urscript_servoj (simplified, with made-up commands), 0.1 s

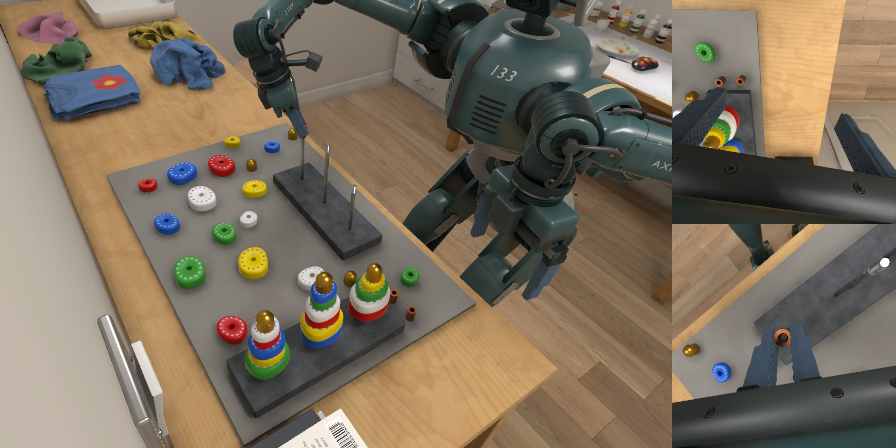R joints 111 28 -109 83 -49 95 -117, 439 -125 171, -40 9 -91, 23 97 -1, 14. L joints 7 110 13 121 117 -97 34, 312 369 239, 0 0 -100, 0 100 0, 110. Torso joints 317. Base. Camera 716 672 700, -31 -65 -69, -93 37 6
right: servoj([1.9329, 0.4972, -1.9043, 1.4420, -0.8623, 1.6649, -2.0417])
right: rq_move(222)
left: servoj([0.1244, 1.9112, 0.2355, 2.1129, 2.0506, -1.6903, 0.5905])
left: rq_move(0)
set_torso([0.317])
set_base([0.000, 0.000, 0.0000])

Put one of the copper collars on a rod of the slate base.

right: servoj([1.9003, 0.4975, -1.9383, 1.4594, -0.8849, 1.6069, -2.0548])
right: rq_move(255)
set_base([0.000, 0.000, -0.0001])
